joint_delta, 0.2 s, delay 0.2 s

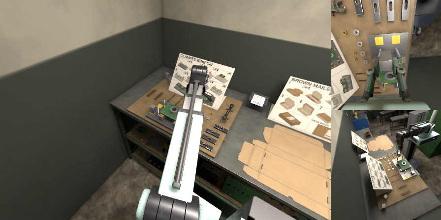R joints 70 102 61 48 0 -102 -67, 239 -524 178, 1 0 -100, 5 100 0, 29. Torso joints 658. Base. Camera 1 102 792, 41 -59 -70, -83 -56 0

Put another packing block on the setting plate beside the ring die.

R508438470470498557471489
